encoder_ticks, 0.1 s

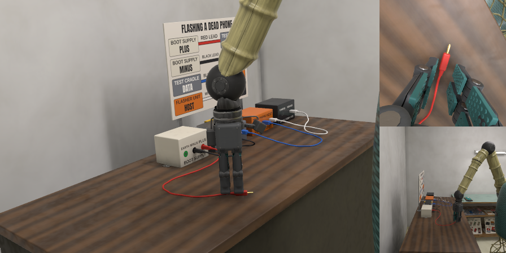R joints 155 -11 24 125 -1 -28 164, 544 11 33, 0 0 -100, -68 74 0, 26. Torso joints 624. Base. Camera -106 685 400, 74 -63 -24, -67 -74 -8
3811,1920,2318,3469,2040,1733,3917,26,624,0,0,2048

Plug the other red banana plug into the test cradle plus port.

3807,1908,2311,3470,2065,1743,3893,26,623,0,0,2048
